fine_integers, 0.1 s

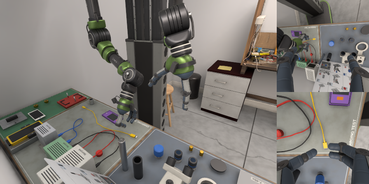R 310 81 72, 0 -1 -100, -99 12 0, 26, tips 0 -22 130, 12 21 130, -12 21 131. L 330 281 299, -5 -30 -95, 31 90 -30, 126, tips 0 75 145, 12 -74 147, -12 -74 147. Base. Camera 797 415 569, -77 -42 -48, -45 89 -5
30986,8062,7207,20795,-23482,82,2565,0,-2211,12972,1152,2051,13032,-1151,2077,13055,32960,28096,29891,4951,30640,-4794,12610,0,7519,14543,1151,-7408,14653,-1151,-7408,14653,0,0,0

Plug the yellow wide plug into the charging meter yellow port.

30084,9804,6527,21821,-22604,-32,2534,0,-2218,12966,1152,2061,13024,-1151,2087,13046,32968,28093,29888,4952,30632,-4780,12610,0,7519,14542,1152,-7410,14652,-1151,-7410,14652,13,-2,0
